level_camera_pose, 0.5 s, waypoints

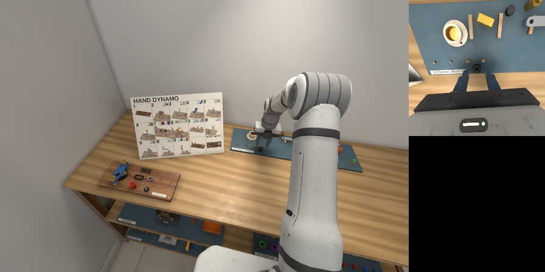R 285 668 616, 0 100 0, 99 0 -17, 39. Base. Camera 730, 0 71 71, 100 0 0
R571667404500600500599500483039 B500500500

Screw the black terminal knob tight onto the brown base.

R571675404500600500599500483039
